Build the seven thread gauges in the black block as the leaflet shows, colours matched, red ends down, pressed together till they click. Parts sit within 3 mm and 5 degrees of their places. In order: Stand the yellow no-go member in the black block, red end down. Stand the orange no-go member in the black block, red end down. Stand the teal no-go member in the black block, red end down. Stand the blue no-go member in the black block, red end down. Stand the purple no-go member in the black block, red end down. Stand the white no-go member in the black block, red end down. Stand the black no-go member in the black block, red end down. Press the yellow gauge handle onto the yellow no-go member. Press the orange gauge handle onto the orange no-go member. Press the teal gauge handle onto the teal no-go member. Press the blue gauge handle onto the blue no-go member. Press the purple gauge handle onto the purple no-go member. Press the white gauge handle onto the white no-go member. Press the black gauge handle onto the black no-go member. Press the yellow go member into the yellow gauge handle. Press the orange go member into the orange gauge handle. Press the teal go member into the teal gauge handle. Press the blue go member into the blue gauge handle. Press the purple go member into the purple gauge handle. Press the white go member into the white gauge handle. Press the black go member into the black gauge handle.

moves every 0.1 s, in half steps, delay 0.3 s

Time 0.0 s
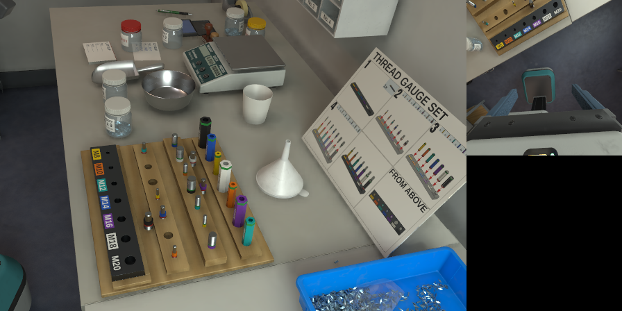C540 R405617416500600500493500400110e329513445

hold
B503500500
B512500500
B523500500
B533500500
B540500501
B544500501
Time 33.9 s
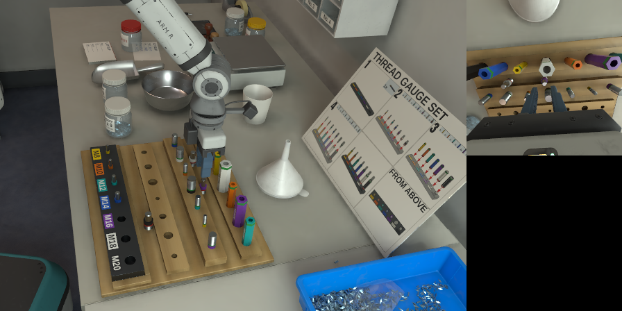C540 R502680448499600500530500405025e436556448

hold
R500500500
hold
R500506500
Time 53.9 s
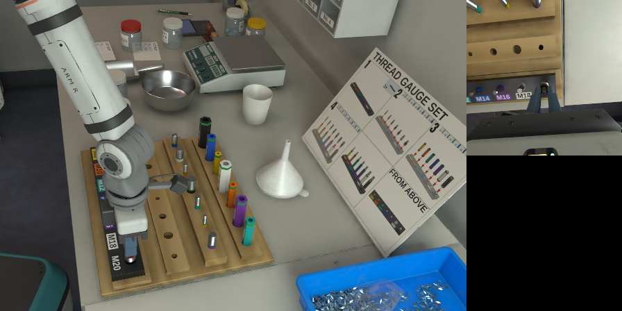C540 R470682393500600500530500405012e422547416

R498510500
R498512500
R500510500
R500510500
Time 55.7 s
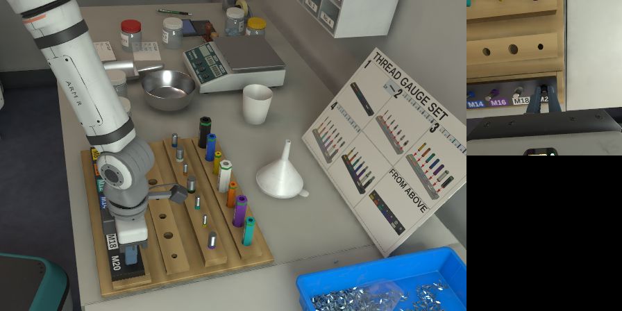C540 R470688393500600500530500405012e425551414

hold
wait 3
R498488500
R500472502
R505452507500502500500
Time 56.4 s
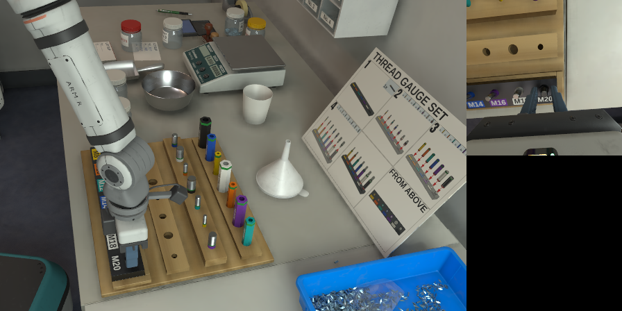C540 R470688393500600500530500405026e425551414

R511440521500504500500
R525444547500510500500
R539454571500514500500
R548468586500518500500
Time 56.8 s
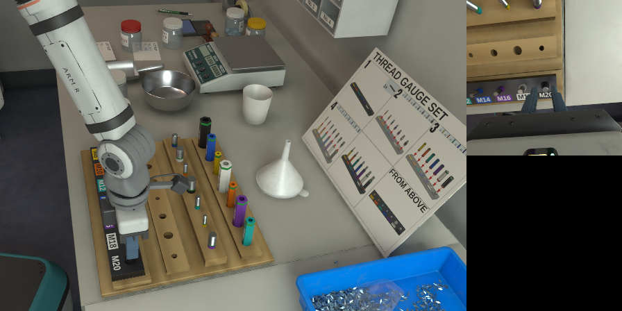C540 R471681394500600500529500404026e422547416

R548478590500520500500
R551488591500520500500
R553492591502520500500
R551498593502520500500
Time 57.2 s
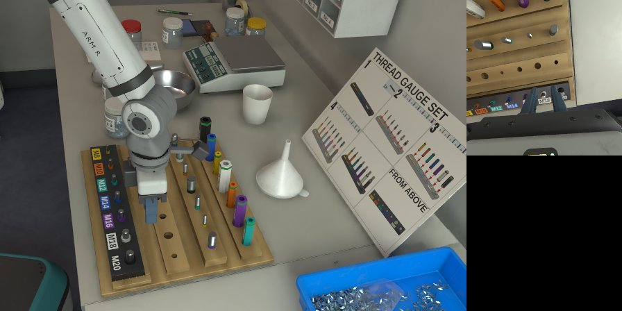C540 R479672409500600500519500402026e421543425

R551500593502520500500
R551502593500518500500
R551504591500518500500
R551506591500520498500
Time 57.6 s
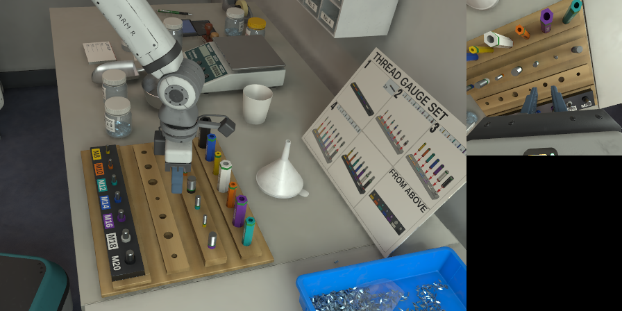C540 R490671428500600500504500400026e425545436

R548508590502520498500
R547512584502518500500
R542512574502516500500
R531512554500512500500
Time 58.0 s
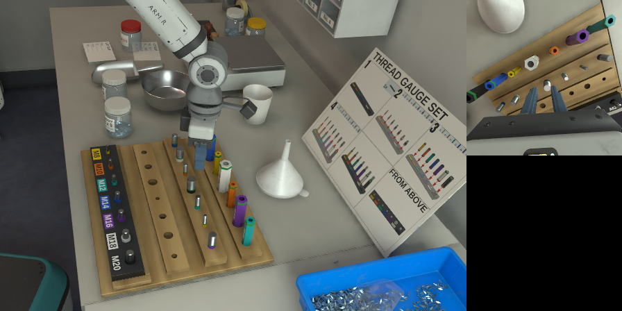C540 R501672447500600499490499401026e431550446

R517510534
R508506515500502498500
hold
hold
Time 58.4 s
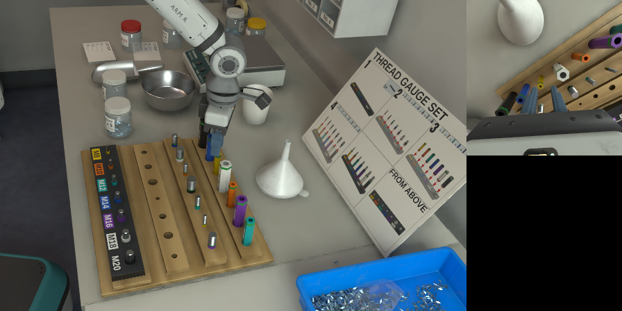C540 R509674461500600500480500402026e436557455

R500498498502500500500
hold
R500504500
R500510500500502500500
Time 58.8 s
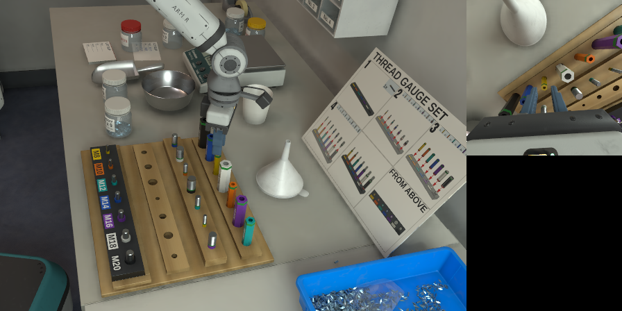C540 R509675462500600500479500402026e437559456

R500520500
R500530500500502500500
R500538500
R500542500
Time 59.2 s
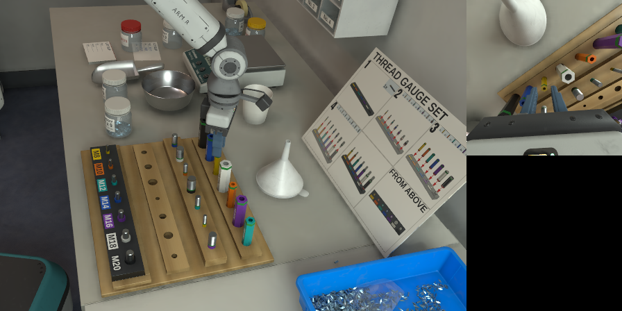C540 R510676462500600500478500402026e437559455

R500536500
R498526498
R498512500
R500504500
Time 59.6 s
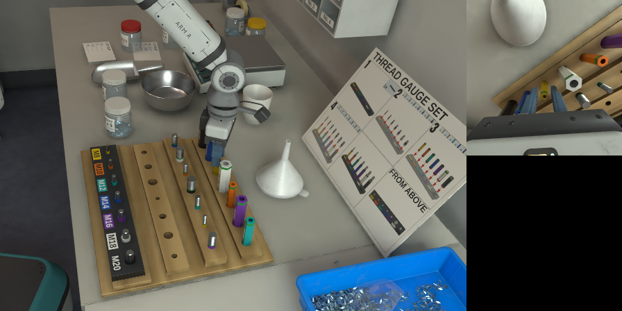C540 R510684462500600500478500403026e440564456

hold
hold
R498500500500500500473
hold
hold
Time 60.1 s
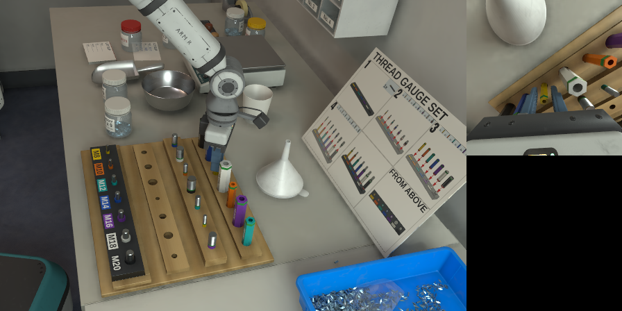C540 R510687462500600500478500402026e441566456

hold
hold
hold
hold
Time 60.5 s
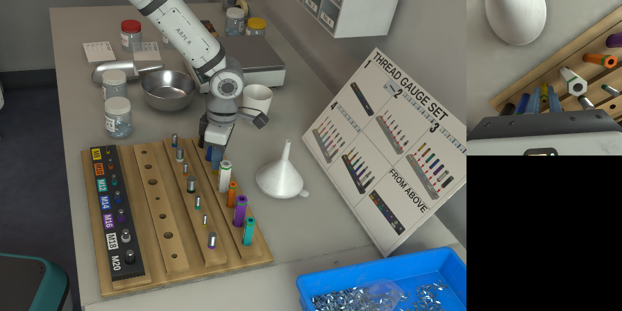C540 R509687462500600500478500402014e441566456

hold
R500486500
R500470500
R500452500
R496442499
R474448502500494500500
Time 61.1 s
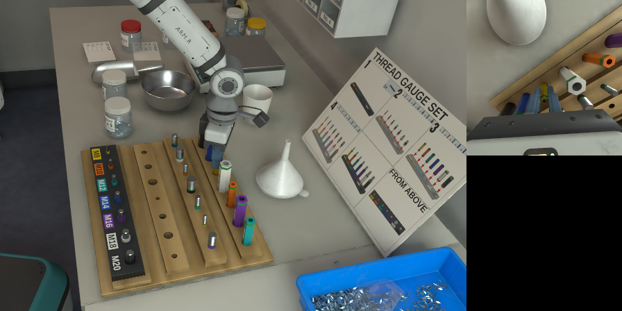C540 R510685462500600500478500402013e440565456

R448460506500488500500
R421472510500482500500
R401478511500476502500
R390484511500474502500
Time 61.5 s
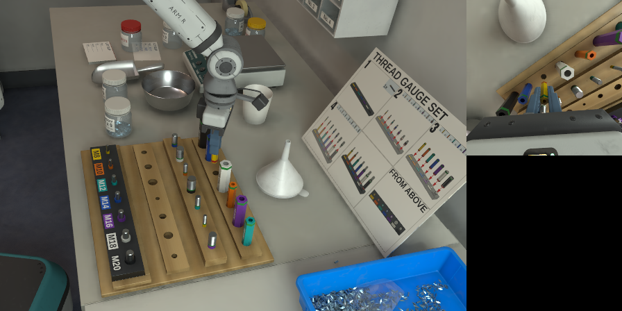C540 R506675462500600500481500402013e436558456

R390488511498474502500
R391494513498474500500
R391496513500474500500
R391498513500474502500
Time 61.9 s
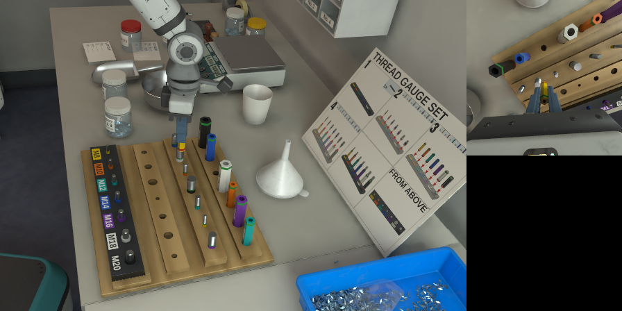C540 R486671465500600500497500400013e425544457

R392502511500476502500
R399508512500476502500
R408510510500478500500
R436514508500484500500
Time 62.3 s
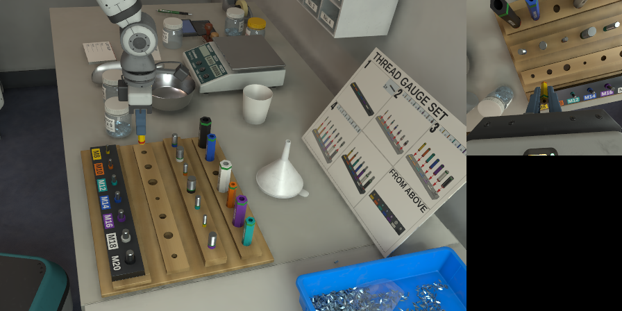C540 R463670468500600500516500401013e414534458

R462516504500492502500
hold
R496502501
hold
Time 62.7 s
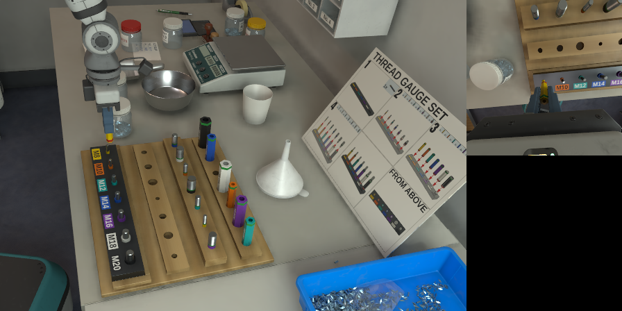C540 R446673470501600500530500405013e407530460

R500500500
hold
R500502500
R500504500
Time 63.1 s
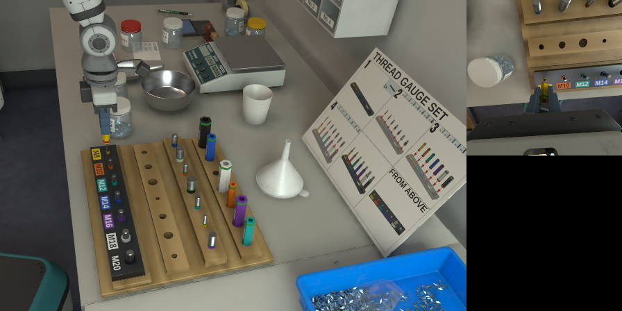C540 R445674470500600500530500405013e408530461

R500508500
R500510498
R500510498
R500510500
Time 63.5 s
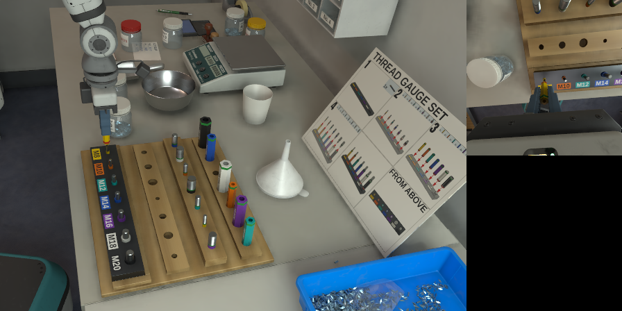C540 R445674470500600500530500405013e408531461

R500512500
R500512500
R500512500
R500510500
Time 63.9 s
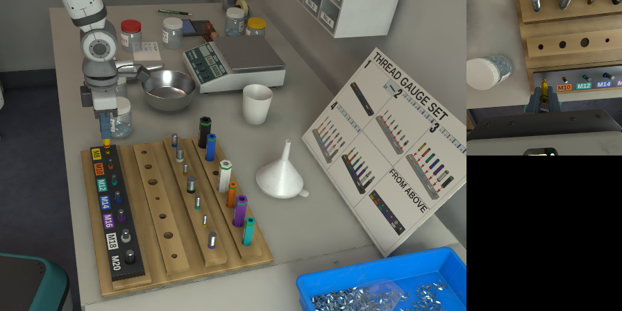C540 R445677470500600500530500405013e410532461

R500510500
R500510500
R498512500
R498514500
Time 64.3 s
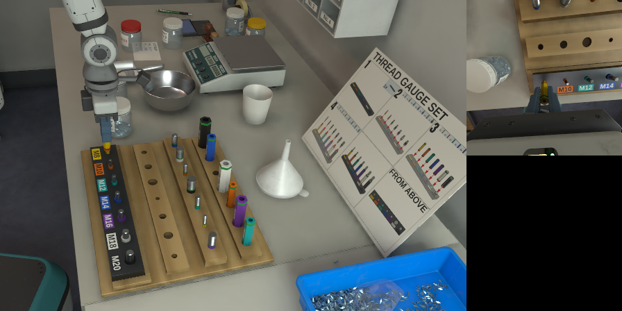C540 R445679470500600500530500405013e412534462

R498518500
hold
R500498500500500500500
R500496500
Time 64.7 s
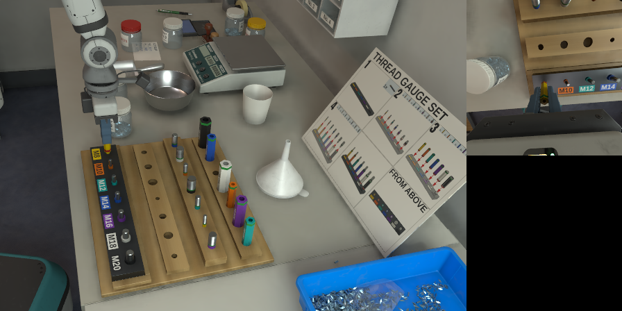C540 R445680470500600500530500405014e413535462

hold
hold
hold
hold
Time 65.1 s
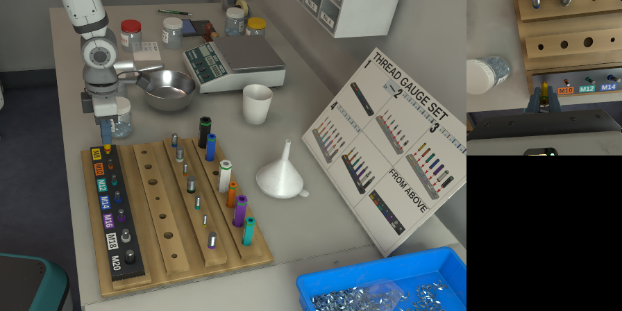C540 R445681470500600500530500405013e413535462

R500498500500500500516
hold
hold
R498500500
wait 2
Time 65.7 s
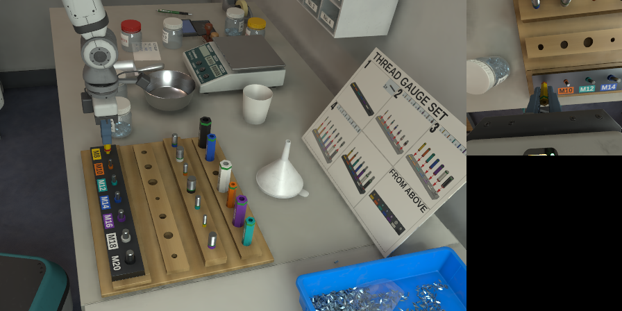C540 R445680470500600500530500405017e413535462

hold
hold
R500486500
R500470500
R500446498
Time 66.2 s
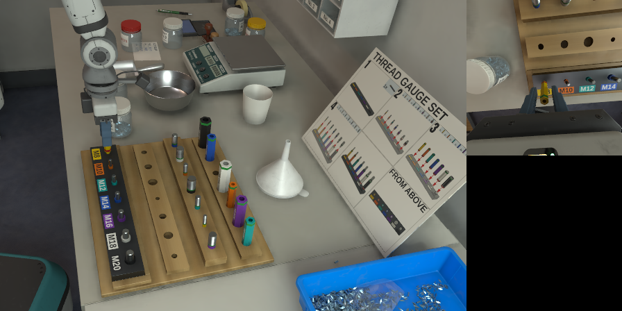C540 R445681470500600500530500405029e413535462

R500430498
R508434497
R517452493500502500500
R544474481500508500500
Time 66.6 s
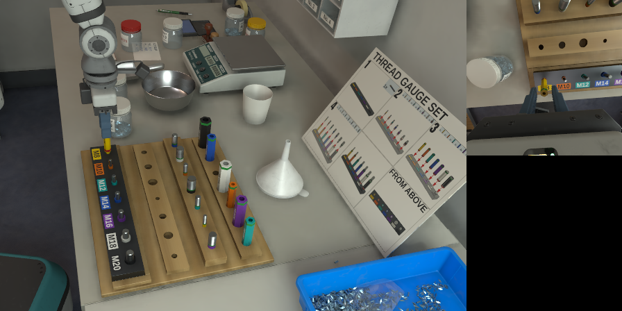C540 R445673470500600500530500405029e408531461

R568490469500514500500
R587500460500518502500
R597506457500520500500
R599508456500522500500
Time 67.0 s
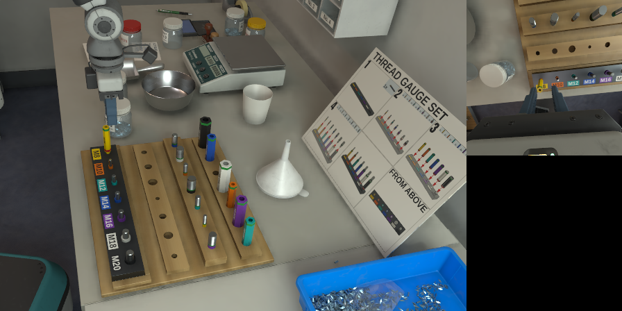C540 R451664467500600500526500404029e401526458

R598508454498520500500
R598508454498520498500
R599510456500520498500
R599512456500520498500
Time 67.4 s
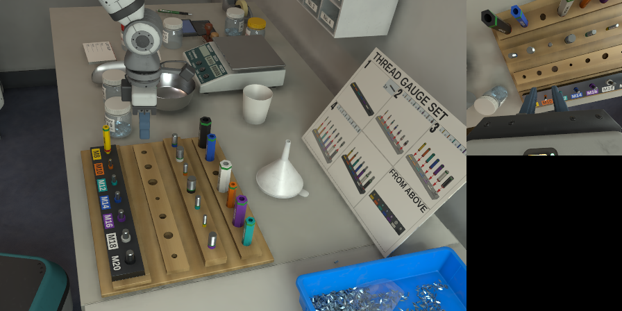C540 R471665458499600501512501401029e412532453

R599514456500520500500
R599516456500520500500
R597518457500520498500
R591520460500520498500
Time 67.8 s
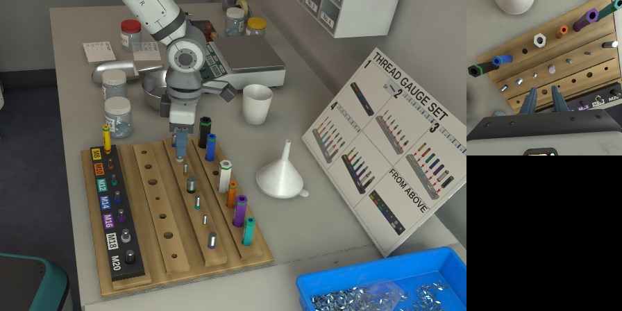C540 R492667448500600500497500400029e424542449

R579522463500518498500
R557522475500512498500
R532518485
R513510494500502498500
